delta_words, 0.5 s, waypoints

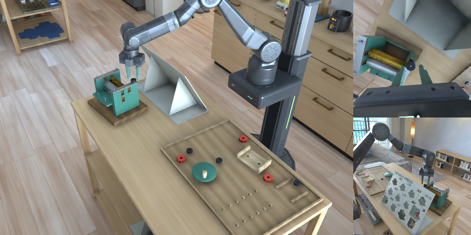R -203 874 1399, 0 100 0, 96 0 -29, 36. Base. Camera 1073, 0 63 78, 100 0 0

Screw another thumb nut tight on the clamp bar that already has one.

R right 91 up 43 near 82 ccw 15 close 4 B500500500
